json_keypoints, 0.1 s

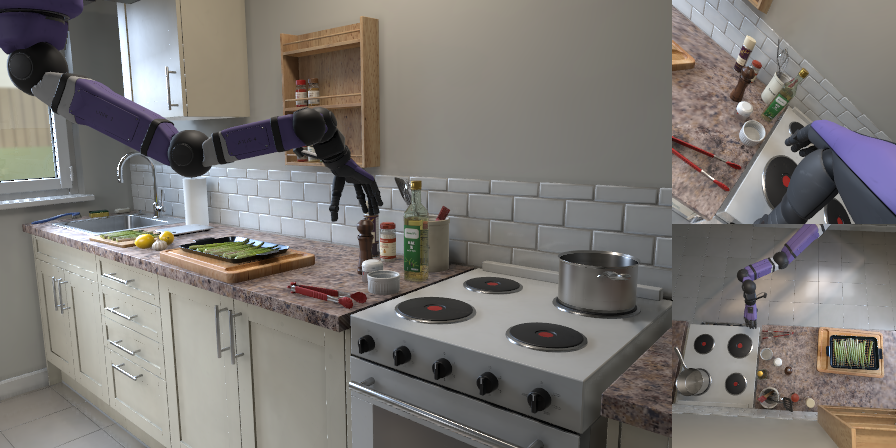R 524 -407 1156, 0 0 -100, 100 0 0, 93, tips 15 -10 122, 21 103 119, 4 105 123, -13 105 119, -28 101 98. Base. Camera -431 -1297 1345, 70 69 -16, 70 -71 -2
{"arm": {"points": [523.7, -406.7, 1275.8, 467.2, -406.7, 1155.8, 580.3, -406.6, 1155.8], "thumb": [14.9, -9.7, 122.0], "index": [21.3, 103.4, 119.1], "middle": [3.9, 105.1, 122.9], "ring": [-12.5, 105.4, 119.5], "little": [-28.4, 101.5, 98.4]}, "base": [0.0, 0.0, 0.000]}

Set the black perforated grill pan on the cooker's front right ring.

{"arm": {"points": [523.1, -403.8, 1275.8, 467.7, -404.8, 1155.2, 580.8, -404.8, 1156.3], "thumb": [14.8, -7.2, 122.0], "index": [21.3, 101.4, 119.6], "middle": [3.9, 102.6, 122.9], "ring": [-12.6, 102.9, 119.5], "little": [-28.4, 100.0, 99.4]}}
